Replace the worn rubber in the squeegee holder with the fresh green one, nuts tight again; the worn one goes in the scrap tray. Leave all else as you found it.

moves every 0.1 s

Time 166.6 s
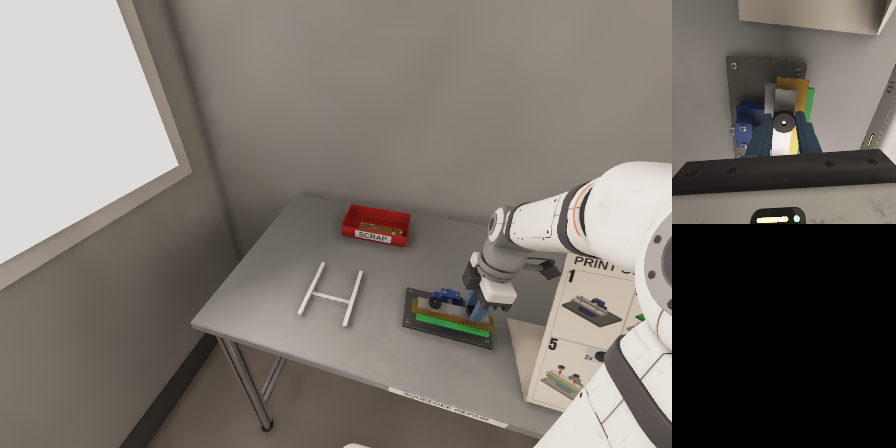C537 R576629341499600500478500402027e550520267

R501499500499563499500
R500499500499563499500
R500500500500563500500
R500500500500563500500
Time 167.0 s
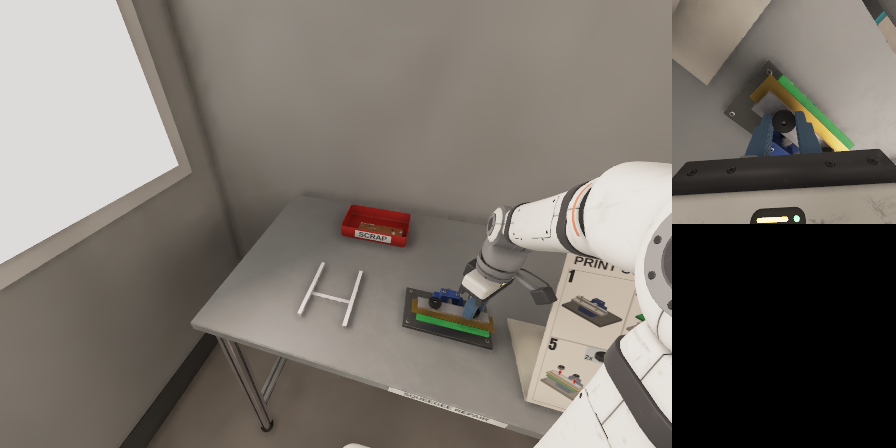C537 R576629341500600500410500456027e550520267

R500500500500560500500
R500500500499539500500
R500499500499516500500
hold
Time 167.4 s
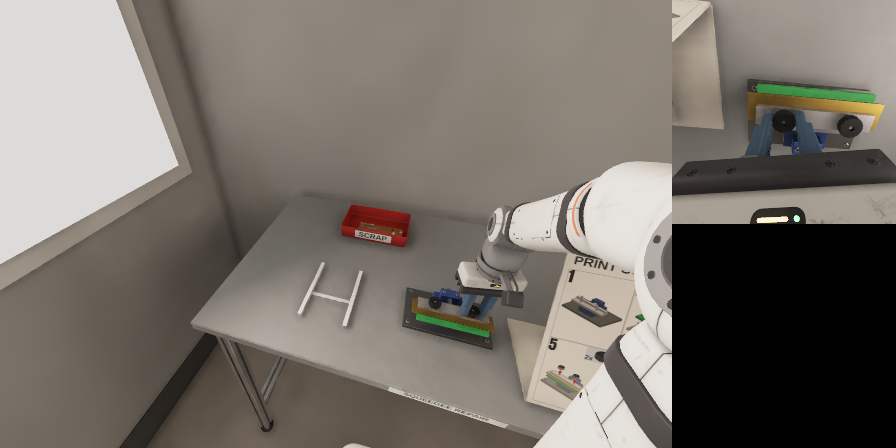C537 R576629341500600500401500511027e550520267

hold
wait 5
R500498500500499500510
R500498500500494500500
R500498500500475501500
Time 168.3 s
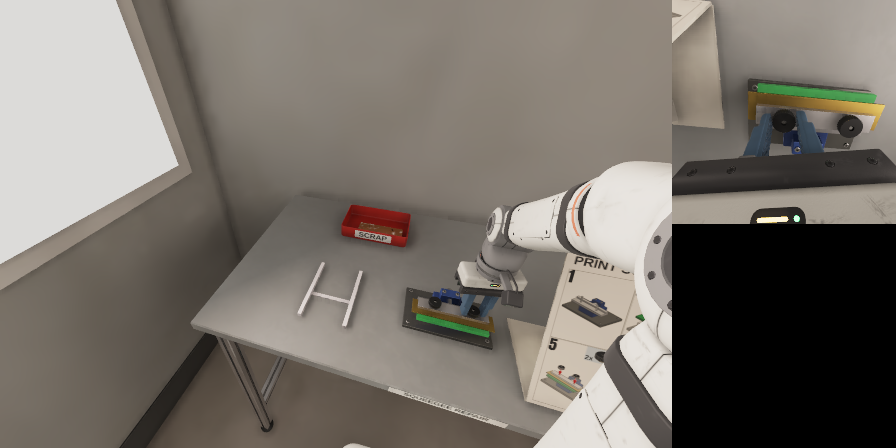C537 R576628341500600500400500508034e550520267

R500500499500455501500
R500501499501444500500
R500500500501442500500
R500499500500442500500
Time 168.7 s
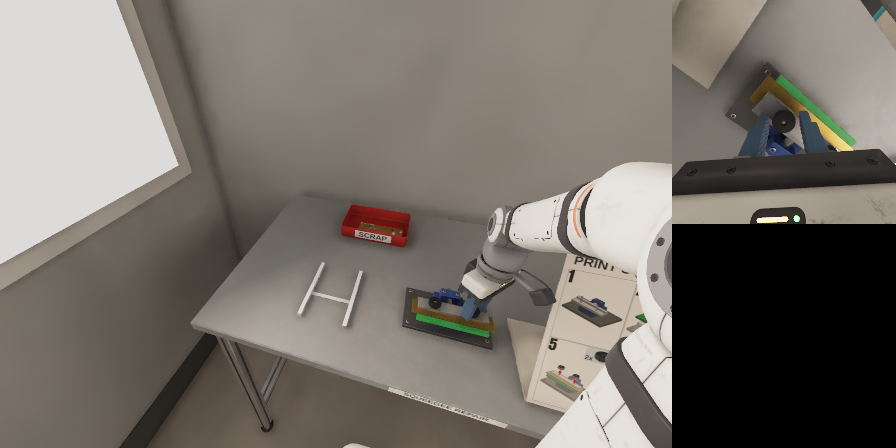C537 R576628341500600500419500441037e550520267

R501500500500442500500
R500500500500441500500
R500500500500441501500
R500500500500442501500
